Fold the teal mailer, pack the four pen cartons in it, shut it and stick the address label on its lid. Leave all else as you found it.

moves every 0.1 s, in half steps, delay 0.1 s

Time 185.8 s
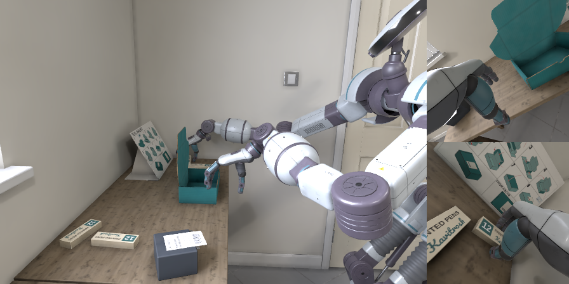C514 R457637682491597521400492495051t520519653i530591655m506591655e595587641 L510611511483599501598517494101t521503654i530382655m506382655e582575399

Rt501505500i500495500m500501500
Rt501505500i500495500
Rt501500500i500499500
Rt501504499i500498499m500497499
Rt501507499i500496499m500496499
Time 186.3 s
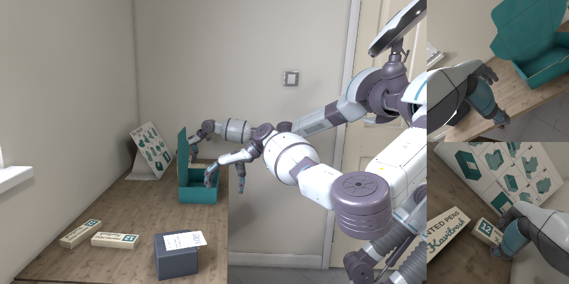C514 R457637682491597521401492495046t521523653i530587655m506591655e596588641 L510611511483599501598517494101t521503654i530382655m506382655e582575399

R499496501t501509499i500494499m500496499
R499478501m500497500
R500454497500498500500t500508499i500493499
R509440478500492500500
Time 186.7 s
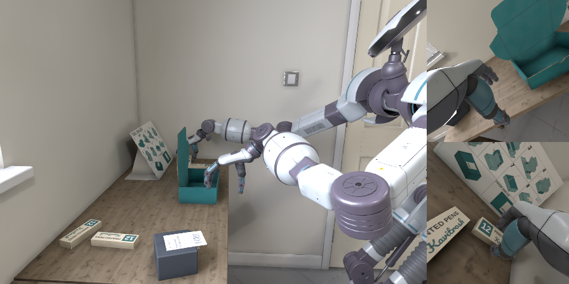C514 R457636682491597521401492495042t521525653i530587655m506588654e595587641 L510611511483599501598517494101t521503654i530382655m506382655e582575399

R521438457500482500500
R537452428500472500500
R548462408499466499500
R556476391499464499500
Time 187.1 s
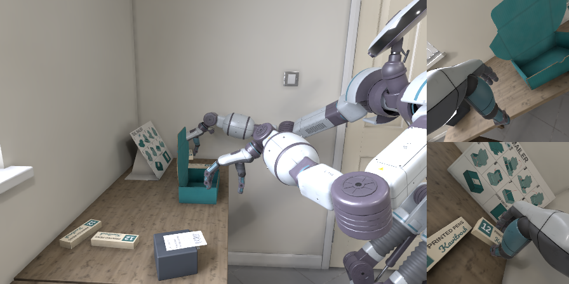C514 R461624674488597520402491484042t521525653i530586655m506588655e601588646 L510611511483599501598517494101t521503654i530382655m506382655e582575399

R558476392499466499500
R559478391499466499500
R560478392497464497500
R559478391497462497500
